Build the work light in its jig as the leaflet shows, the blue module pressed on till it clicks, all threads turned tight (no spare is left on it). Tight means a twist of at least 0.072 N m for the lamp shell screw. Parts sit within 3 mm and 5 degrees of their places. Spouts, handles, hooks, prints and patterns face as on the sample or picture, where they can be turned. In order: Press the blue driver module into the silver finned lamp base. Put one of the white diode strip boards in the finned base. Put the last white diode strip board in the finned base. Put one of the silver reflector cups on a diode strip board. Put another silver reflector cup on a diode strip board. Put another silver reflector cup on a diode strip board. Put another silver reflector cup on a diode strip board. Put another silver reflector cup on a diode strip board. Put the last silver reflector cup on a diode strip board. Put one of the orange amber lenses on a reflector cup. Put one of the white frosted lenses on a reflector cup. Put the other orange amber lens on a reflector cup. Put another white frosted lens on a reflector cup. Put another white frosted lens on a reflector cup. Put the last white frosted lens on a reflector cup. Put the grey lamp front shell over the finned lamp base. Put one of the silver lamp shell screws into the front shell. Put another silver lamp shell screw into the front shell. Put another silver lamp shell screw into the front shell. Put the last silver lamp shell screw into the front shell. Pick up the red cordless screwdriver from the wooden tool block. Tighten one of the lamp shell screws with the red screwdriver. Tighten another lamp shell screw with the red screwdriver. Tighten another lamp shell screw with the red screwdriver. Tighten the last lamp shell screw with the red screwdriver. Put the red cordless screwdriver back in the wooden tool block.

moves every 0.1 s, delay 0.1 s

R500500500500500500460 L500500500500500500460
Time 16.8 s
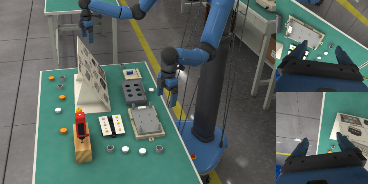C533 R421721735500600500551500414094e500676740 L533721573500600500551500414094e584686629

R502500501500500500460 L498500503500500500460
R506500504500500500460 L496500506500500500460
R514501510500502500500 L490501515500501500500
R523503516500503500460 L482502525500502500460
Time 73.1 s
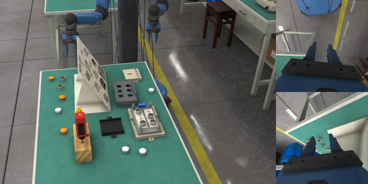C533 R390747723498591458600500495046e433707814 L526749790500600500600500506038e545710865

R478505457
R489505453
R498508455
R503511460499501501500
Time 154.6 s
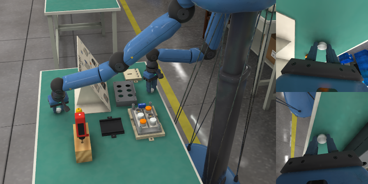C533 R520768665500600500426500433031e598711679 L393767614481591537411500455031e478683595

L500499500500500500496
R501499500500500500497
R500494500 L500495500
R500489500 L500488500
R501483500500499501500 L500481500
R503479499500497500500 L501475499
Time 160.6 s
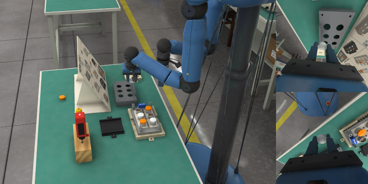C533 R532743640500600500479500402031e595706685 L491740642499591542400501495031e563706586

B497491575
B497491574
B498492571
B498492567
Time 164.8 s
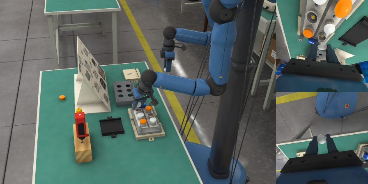C533 R543743683500600500522500402031e620696698 L500749603481591537411500454031e591706582

L502515501
L501518501500501500500
L501514500
L500509500499500500510
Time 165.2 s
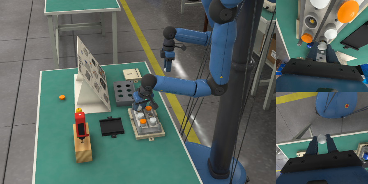C533 R543743683500600500522500402031e620696698 L501755603481591538411500455031e592706582

L500504500499500500507
hold
hold
hold
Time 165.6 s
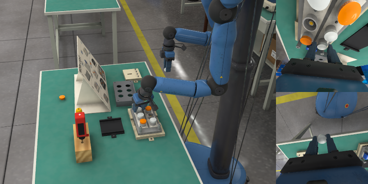C533 R543743683500600500522500402031e620696698 L501756603481591537411500455038e592706582

hold
L500499500
L500493500
L500486500
L501482504
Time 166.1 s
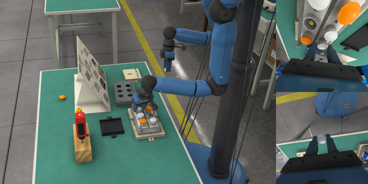C533 R543743683500600500522500402031e620696698 L501754603481591537411500455038e592706582

L501482510499501499484
L503485522496504498500
L504490533493505497500
L504495539492506496500
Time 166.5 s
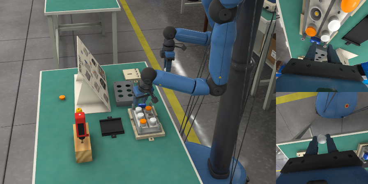C533 R543743683500600500522500402031e620696698 L502747613485594532409499459038e588706582

L505499542491506496500
L506500545491507496500
L506500547491507496500
L505500547490507496500
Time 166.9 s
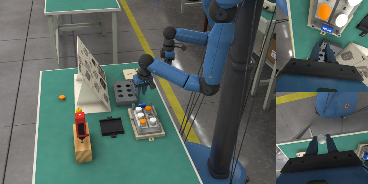C533 R543743683500600500522500402031e620696698 L504747630492598521406500467022e578706586

L505500546490507497500
L505500543491507498500
L505500538492506498500
L504499530494504498500
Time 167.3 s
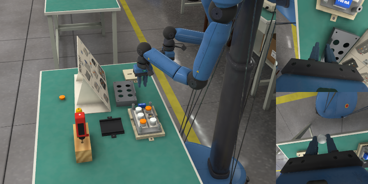C533 R543743683500600500522500402031e620696698 L506747650498600506403499477022e566703598

L502499521496503499500
L501499512498502499500
L501500506
hold
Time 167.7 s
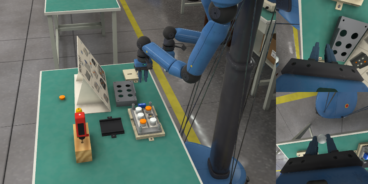C533 R543743683500600500522500402031e620696698 L507747658500600500402500481022e563701603

L500500500500500500500
hold
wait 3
L500500499
hold
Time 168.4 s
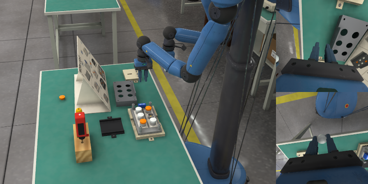C533 R543743683500600500522500402031e620696698 L507747658500600500402500481022e563701603

hold
hold
L496500499
L490500498500501500500
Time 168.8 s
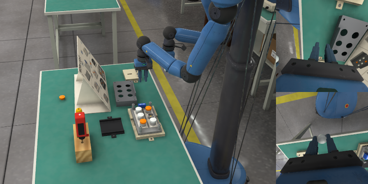C533 R543743683500600500522500402031e620696698 L506747658500600500402500481022e563701603

L481501496500502500500
L474503495500502500500
L476509495500502501500
L482515497500502501500
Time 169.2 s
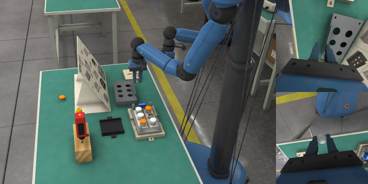C533 R543743683500600500522500402031e620696698 L496749656500600500401500484022e557699605

L490522498
L497524500
L500519500
L500511500
